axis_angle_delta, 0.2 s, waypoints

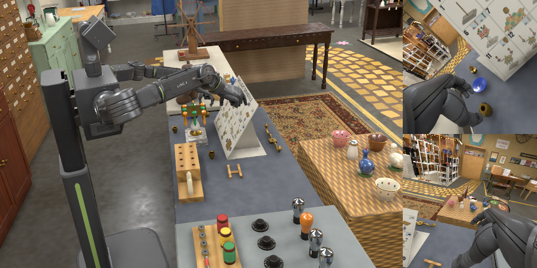R 502 -359 399, 21 44 -87, 90 -44 0, 53, tips 12 -5 104, 12 84 105, 5 37 62, -8 34 55, -18 33 50. L 654 390 77, -1 -1 -100, -97 26 1, 40, tips 13 -13 105, 20 -66 106, 5 -66 105, -8 -34 56, -18 -33 50. Base. Camera -21 -1568 961, 27 84 -46, 94 -34 -7

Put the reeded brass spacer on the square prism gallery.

right position: 0.0 0.0 0.0; rotation: 0.80 0.56 0.21 0.1; gripper: 5.3; thumb: 0.0 0.0 0.0; index: -0.1 -0.1 0.0; middle: 0.0 0.0 -0.1; little: 0.0 0.1 -0.1
left position: 0.1 0.1 -1.3; rotation: 0.40 -0.57 0.72 0.6; gripper: 4.0; thumb: 0.0 0.0 0.0; middle: 0.0 0.0 0.0; ring: 0.0 0.0 0.0; little: 0.0 0.0 0.0
base: 0.0 0.0 0.0
